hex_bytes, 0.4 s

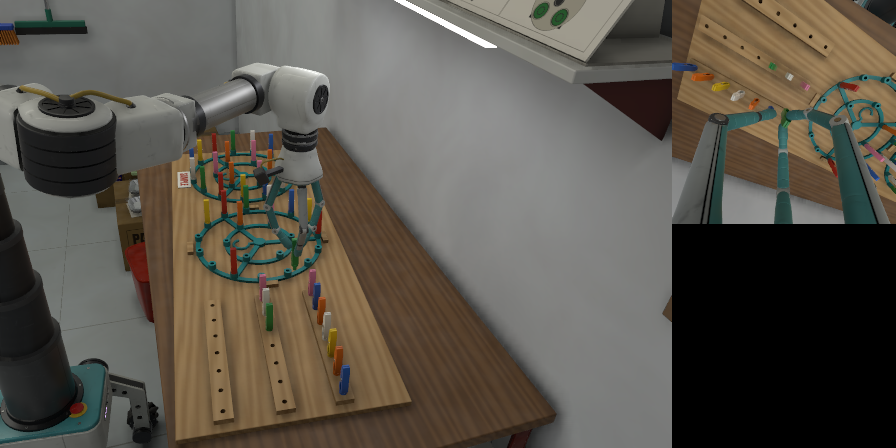R -34 599 851, 0 100 0, -24 0 97, 16, tips 0 -20 200, 11 5 199, -10 4 199. Base. Camera 769, 4 54 84, 100 -7 0

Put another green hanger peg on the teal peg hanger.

5C9C3980A800800800FE4800800800800800800800800800800800800
